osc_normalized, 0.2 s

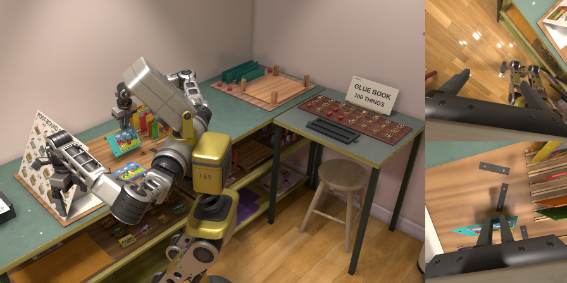R 472 -358 147, 18 -11 -98, -50 -87 1, 16. L 271 378 329, 0 0 -100, 0 -100 0, 110. Base. Camera -422 1243 1185, 23 -81 -54, -96 -27 -1

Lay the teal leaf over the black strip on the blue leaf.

[-0.053, 0.153, -0.026, 0.111, 0.189, 0.005, 0.74, 0.000, 0.000, 0.000, 0.000, 0.000, 0.000, -1.00, 0.000, 0.000, 0.000]
